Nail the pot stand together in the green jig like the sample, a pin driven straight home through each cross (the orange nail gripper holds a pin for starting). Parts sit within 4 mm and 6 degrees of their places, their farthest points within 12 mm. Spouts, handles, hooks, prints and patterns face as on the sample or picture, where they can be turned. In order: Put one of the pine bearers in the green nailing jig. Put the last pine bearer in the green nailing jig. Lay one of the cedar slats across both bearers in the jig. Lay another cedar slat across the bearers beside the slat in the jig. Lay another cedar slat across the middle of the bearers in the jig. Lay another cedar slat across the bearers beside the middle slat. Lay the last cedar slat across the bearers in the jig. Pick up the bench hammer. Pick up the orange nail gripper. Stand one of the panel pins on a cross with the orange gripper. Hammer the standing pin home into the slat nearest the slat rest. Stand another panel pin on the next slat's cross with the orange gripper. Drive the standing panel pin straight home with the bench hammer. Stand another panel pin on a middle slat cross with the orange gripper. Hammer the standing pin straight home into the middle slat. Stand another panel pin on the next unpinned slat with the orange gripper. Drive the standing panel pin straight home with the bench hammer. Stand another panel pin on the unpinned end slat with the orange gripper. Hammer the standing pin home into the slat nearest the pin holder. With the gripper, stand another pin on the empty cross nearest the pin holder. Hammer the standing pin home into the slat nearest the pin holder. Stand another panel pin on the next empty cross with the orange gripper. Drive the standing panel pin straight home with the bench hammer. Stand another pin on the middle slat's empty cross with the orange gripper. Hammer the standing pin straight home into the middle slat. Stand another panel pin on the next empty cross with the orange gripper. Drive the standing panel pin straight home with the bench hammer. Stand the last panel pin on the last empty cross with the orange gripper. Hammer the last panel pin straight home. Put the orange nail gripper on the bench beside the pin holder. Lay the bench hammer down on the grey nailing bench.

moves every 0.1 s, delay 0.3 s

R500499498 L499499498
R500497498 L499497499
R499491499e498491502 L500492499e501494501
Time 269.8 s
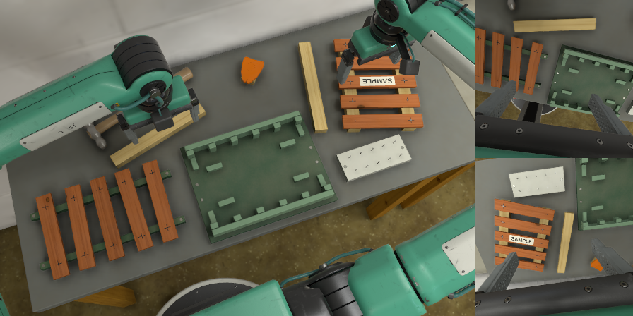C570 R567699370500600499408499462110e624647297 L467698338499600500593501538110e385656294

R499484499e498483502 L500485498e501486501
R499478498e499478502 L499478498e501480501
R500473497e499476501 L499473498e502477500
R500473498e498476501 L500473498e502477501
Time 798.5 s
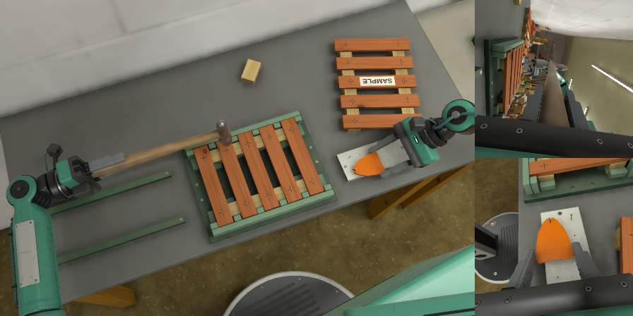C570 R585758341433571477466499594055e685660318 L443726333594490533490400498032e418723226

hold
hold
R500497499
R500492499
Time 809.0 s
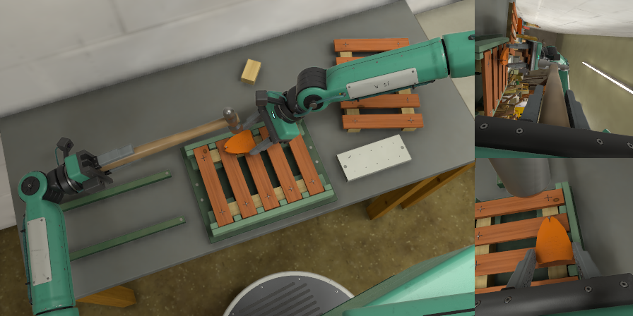C570 R508749352440577479466499594055e624665361 L449727334594489533489401497032e423727227

L495498494501501498500e500499503
L492520495499500504500e498498502
Le501500503
Le504503504
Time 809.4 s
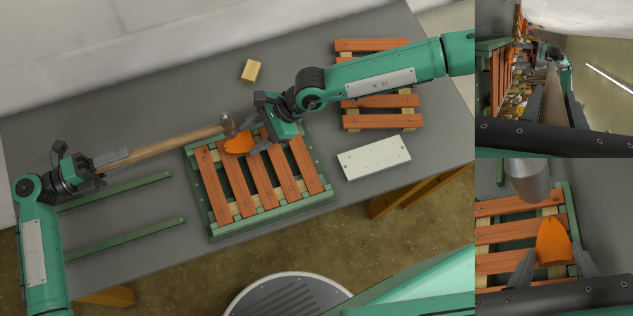C570 R507749352442578479465499594055e623665362 L446723334594486532487401497032e421727226

Le504502504
Le504502504
Le504502504
L500498499e503502504
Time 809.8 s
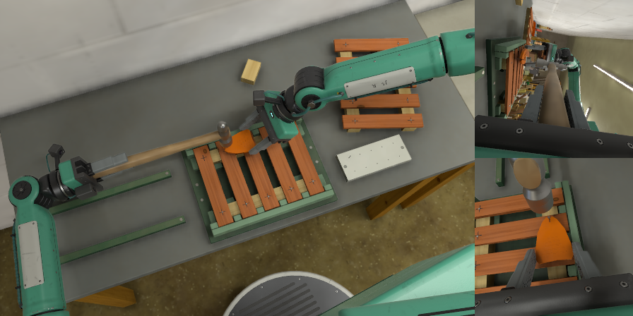C570 R507749352442579479465499594055e623665362 L444727333594491533492400498032e420725225

Le503502504
R501500498 Le503502504
Le503502504
R501501499 Le503502504
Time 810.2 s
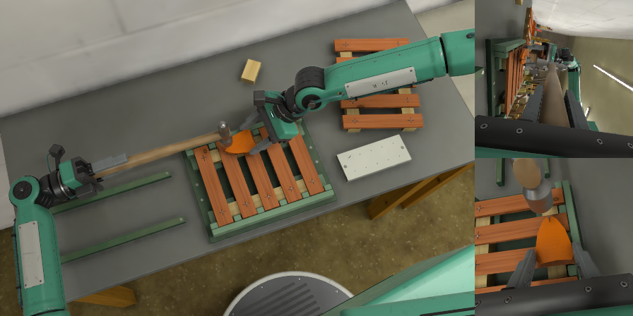C570 R507749352442578479465499594055e623665362 L444727333594491533491400498032e420725225

Le503502504
Le504502504
hold
hold
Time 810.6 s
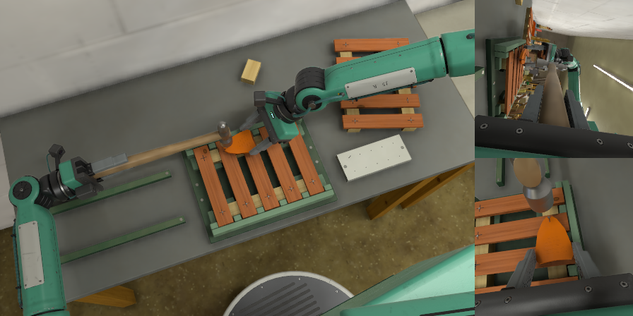C570 R507749352441578479465499594055e623665362 L444727333594491533491400498032e420725225

R500499499
R500499499501501498500
hold
hold
hold
